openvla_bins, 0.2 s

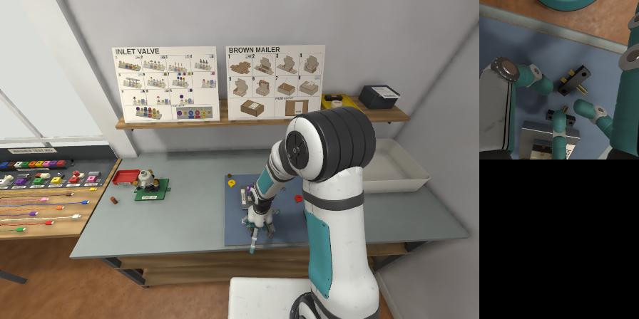R 86 295 843, 3 71 71, -80 -41 44, 35, tips 0 -25 132, 109 -36 132, 16 21 132, -15 21 132, -108 -35 133. Base. Camera 857, 0 -71 -71

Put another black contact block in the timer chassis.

118 135 129 127 107 111 58 128 127 129 129 128 127 128 129 129 128 129 128 129 128 129 128 128 128
